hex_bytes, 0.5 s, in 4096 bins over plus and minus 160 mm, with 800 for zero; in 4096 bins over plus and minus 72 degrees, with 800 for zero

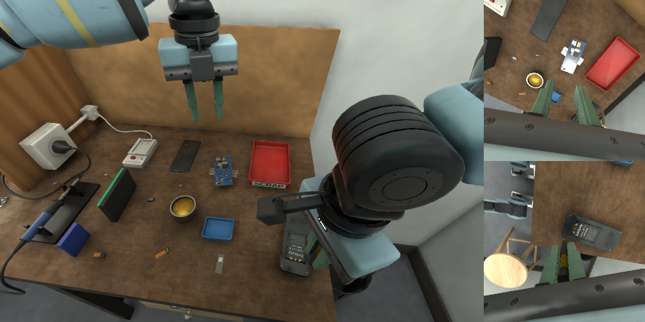R 113 322 123, -1 100 0, -29 0 96, 12. L -65 214 344, 0 100 0, 98 0 22, 32. Base. Head 8 45. Camera 410, 0 71 71, 100 0 0

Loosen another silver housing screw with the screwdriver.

8097F68A58027FF751FFF800800800800800800B45800800800800800
